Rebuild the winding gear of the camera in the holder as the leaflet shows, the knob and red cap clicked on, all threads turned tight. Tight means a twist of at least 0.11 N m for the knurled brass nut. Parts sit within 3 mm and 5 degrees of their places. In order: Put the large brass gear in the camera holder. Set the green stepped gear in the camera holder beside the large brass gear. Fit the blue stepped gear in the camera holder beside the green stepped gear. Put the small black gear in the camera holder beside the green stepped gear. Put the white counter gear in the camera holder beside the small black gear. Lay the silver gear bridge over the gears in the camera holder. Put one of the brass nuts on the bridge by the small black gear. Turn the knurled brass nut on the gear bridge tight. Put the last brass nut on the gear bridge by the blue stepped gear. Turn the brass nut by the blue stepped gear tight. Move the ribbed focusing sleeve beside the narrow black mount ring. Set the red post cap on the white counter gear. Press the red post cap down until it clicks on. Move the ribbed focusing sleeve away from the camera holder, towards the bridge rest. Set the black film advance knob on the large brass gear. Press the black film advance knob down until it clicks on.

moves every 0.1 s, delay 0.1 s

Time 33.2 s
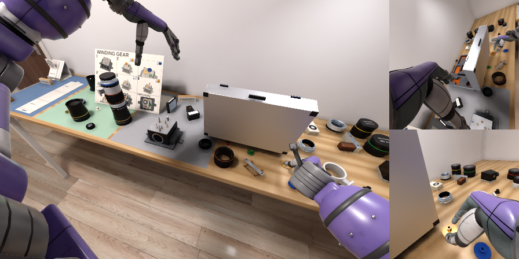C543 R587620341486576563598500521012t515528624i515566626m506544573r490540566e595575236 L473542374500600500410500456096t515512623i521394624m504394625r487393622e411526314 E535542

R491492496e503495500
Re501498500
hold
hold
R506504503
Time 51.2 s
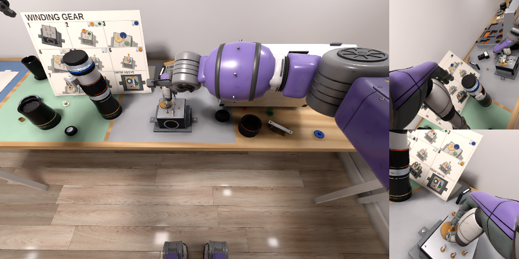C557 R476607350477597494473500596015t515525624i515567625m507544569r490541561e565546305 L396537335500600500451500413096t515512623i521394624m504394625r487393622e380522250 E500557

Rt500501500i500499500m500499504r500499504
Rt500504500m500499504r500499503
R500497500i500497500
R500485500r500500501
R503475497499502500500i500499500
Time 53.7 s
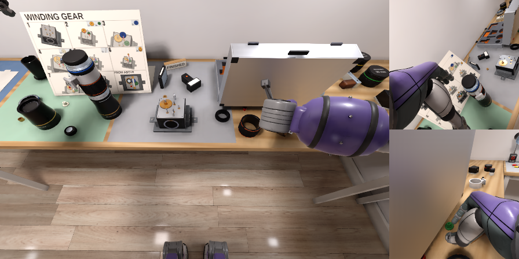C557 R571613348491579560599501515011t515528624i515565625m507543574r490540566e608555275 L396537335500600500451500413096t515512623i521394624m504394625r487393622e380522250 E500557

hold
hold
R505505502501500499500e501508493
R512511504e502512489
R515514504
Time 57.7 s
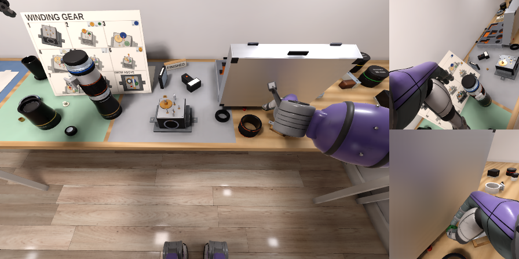C557 R558604344465579551582499558001t515536624i516559625m507545565r490542557e616553266 L396537335500600500451500413096t515512623i521394624m504394625r487393622e380522250 E500557

R447490484500471501500e501497500
R447499484500472501500e497501504
R446509484500471500500
R449516485500471500500
R455526488500472500500
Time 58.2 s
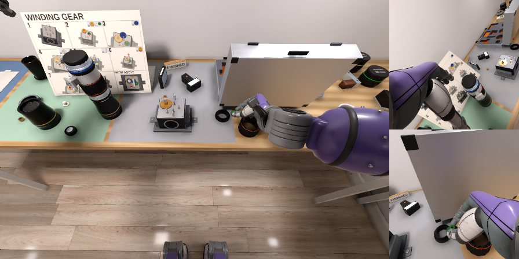C557 R531606335446579529546499589001t515536624i516559625m507545565r490542557e614555268 L396537335500600500451500413096t515512623i521394624m504394625r487393622e380522250 E500557

R460534489499473501500e489511510
R470531492499478501500e489509509
R479525494500484500500e490508507
R489517497500492500500e494506504
R496513499e496505501
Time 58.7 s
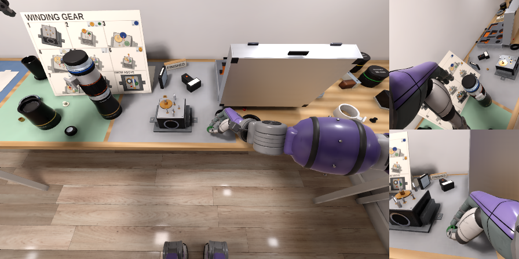C557 R516621330439579507512500599001t515536624i516559625m507545565r490542557e608560272 L396537335500600500451500413096t515512623i521394624m504394625r487393622e380522250 E500557

R500510500e498505499
R501509500e498505499
R501510500
R500508501
hold
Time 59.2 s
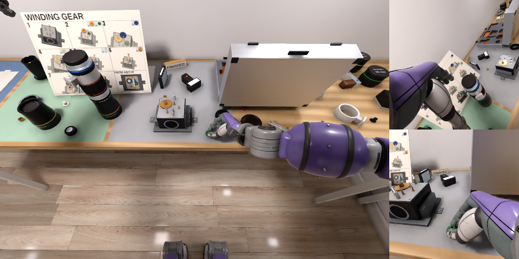C557 R516626330439579507512500599001t515536624i516559625m507545565r490542557e607563272 L396537335500600500451500413096t515512623i521394624m504394625r487393622e380522250 E500557

R500502500
hold
hold
Rt501505499i501496499
Rt500502500i500498500
Rt500499500i500501500
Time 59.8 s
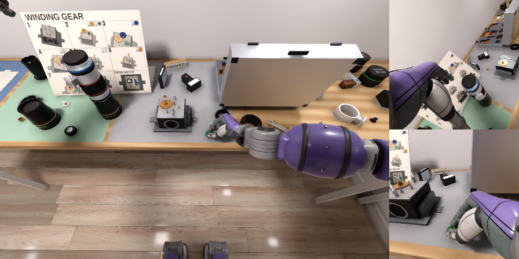C557 R516626330439579508512500599001t516535624i516559625m507545565r490542557e607563272 L396537335500600500451500413096t515512623i521394624m504394625r487393622e380522250 E500557

Rt500499500i500501500
Rt500498500i500502500
Rt500498500i499502500
Rt500494500i499505500m500500502r500500501
Rt500494500i499505500m500499505r500499505
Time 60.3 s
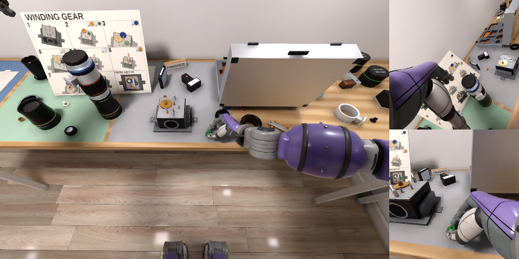C557 R516626330439579508512500599007t515532624i515562625m507545565r490542558e607563272 L396537335500600500451500413096t515512623i521394624m504394625r487393622e380522250 E500557

Rt500495500i500504500m499500504r500499505
Ri500503500m499501504r500499505
Rm499501503r500499504
Rm500500502
Rm500500502r500500502
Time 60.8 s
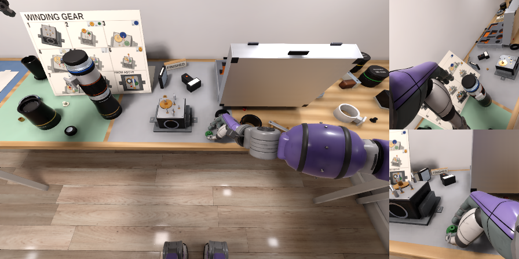C557 R516626330439579508512500599014t515527624i515568625m506545571r490540565e607563272 L396537335500600500451500413096t515512623i521394624m504394625r487393622e380522250 E500557

hold
R500497500500500499500m500500502
R498488499500499494500
R495479497499497487500m500499501
R490480494497495476500m500499501e484479533
R486486491497494467500e469481544
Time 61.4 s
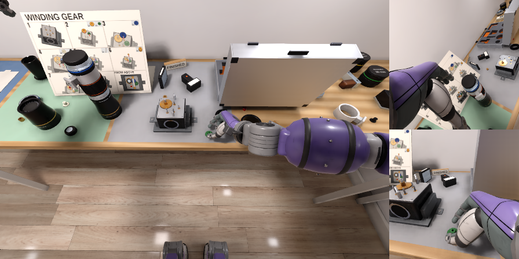C557 R515620329450587506509499600014t515527624i515568625m506544573r490540566e604557279 L396537335500600500451500413096t515512623i521394624m504394625r487393622e380522250 E500557

R486490490497493464500e457485545
R487492490498493466500e453489540
R492495493499495477500
R497498497
hold
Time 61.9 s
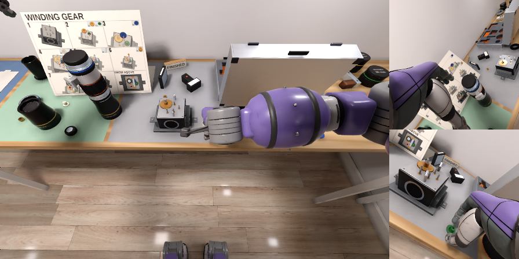C557 R512617324500600500499500600014t515527624i515568625m506544574r490540566e587553295 L396537335500600500451500413096t515512623i521394624m504394625r487393622e380522250 E500557

hold
R503506506t500502500i500498500
R506512511t500503499i500496499
R508514513t500501500i500498500
R508514511t500502500i500498500
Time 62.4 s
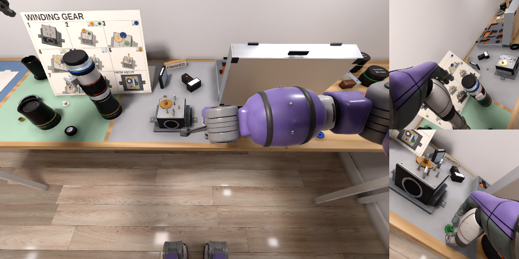C557 R513620327500600500498500600011t515529624i515565625m506543574r490540566e588554294 L396537335500600500451500413096t515512623i521394624m504394625r487393622e380522250 E500557

R505514507t500505499i500495499m500500497r500500497
R502513504500500500500t499500500i500499500m500500501r500499500
R500508502t500498501i500502501m500500501r500500501
R500503500
Ri499501500
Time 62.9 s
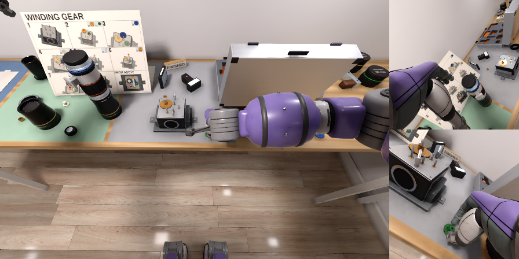C557 R515626330500600500499500600011t515528625i516566626m506543574r490540566e588556293 L396537335500600500451500413096t515512623i521394624m504394625r487393622e380522250 E500557

hold
Rt500504500i500495500
Rt500506500i501495500
Rt500506500i501494500
Rt500506500i501494500
Rt500506500i500494500
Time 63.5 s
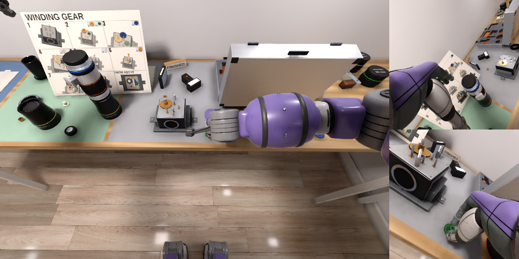C557 R515626330500600500499500600002t515534625i516559626m506543574r490540566e588556293 L396537335500600500451500413096t515512623i521394624m504394625r487393622e380522250 E500557

Rt500502499i500497499
Rt501506497i501494497m500500499r500500498
Rt501508497i502492497m500500497r500500497
Rt500509498r500500497
Rm500500497r500500497
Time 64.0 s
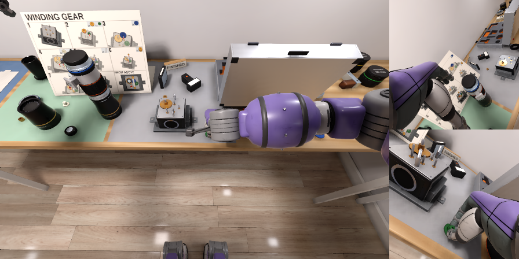C557 R515626330500600500499500600000t515535624i517558626m506544572r490540564e588556293 L396537335500600500451500413096t515512623i521394624m504394625r487393622e380522250 E500557

Rt501508498m500500497r500500497
Rm500500497r500500497
hold
R500498500m500500497r500501497
R500488500e500491504
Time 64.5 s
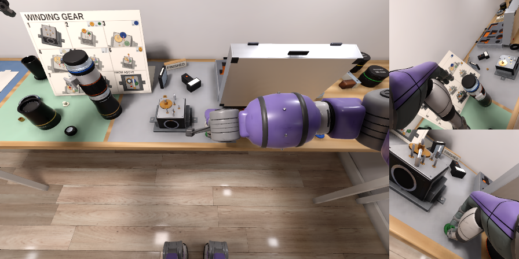C557 R515626330500600500499500600000t515536625i517558626m506544568r490541560e588556293 L396537335500600500451500413096t515512623i521394624m504394625r487393622e380522250 E500557

R499475501
R495464503499500499500m500501498r500501499
R491455505
R486450508e491475512
R482451510500500500500e486474514
